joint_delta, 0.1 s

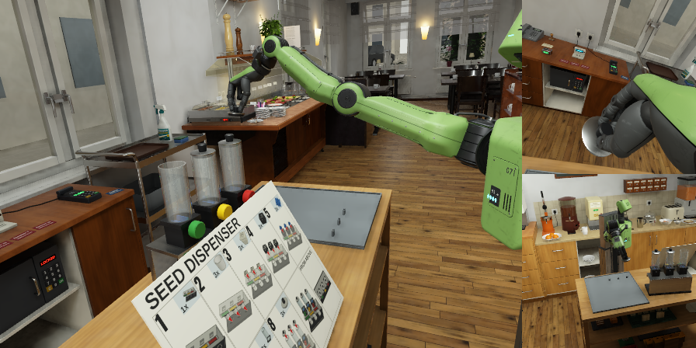R joints 107 33 25 -85 10, 661 -529 364, 25 15 -96, 75 -65 10, 10, tips 15 30 124, 24 57 126, 6 53 125, -10 43 56. Torso joints 609. Base. Camera 631 680 519, -2 -95 -30, -100 5 -8

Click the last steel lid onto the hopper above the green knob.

R514490493503492490t502520494i496485494m500492496r500500500 B500500500
